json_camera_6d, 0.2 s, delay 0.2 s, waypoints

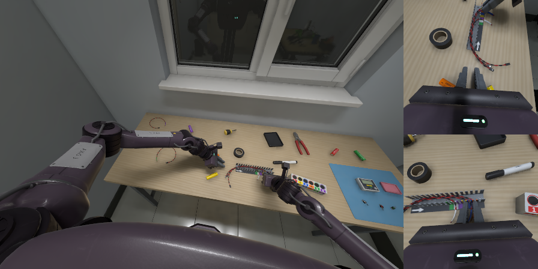R 351 213 713, 11 -2 99, 99 12 -10, 11. L 114 162 742, 67 51 54, -7 77 -63, 16. Camera 711, 0 -63 -77
{"right": {"position": [0.351, 0.213, 0.713], "rotation": [0.120, -0.992, -0.034, 0.987, 0.123, -0.104], "gripper": 0.011}, "left": {"position": [0.114, 0.162, 0.742], "rotation": [0.740, -0.380, -0.555, -0.074, 0.774, -0.629], "gripper": 0.016}}

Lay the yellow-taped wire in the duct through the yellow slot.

{"right": {"position": [0.347, 0.208, 0.699], "rotation": [0.117, -0.992, -0.043, 0.987, 0.121, -0.103], "gripper": 0.011}, "left": {"position": [0.076, 0.142, 0.725], "rotation": [0.745, -0.378, -0.550, -0.073, 0.773, -0.630], "gripper": 0.016}}
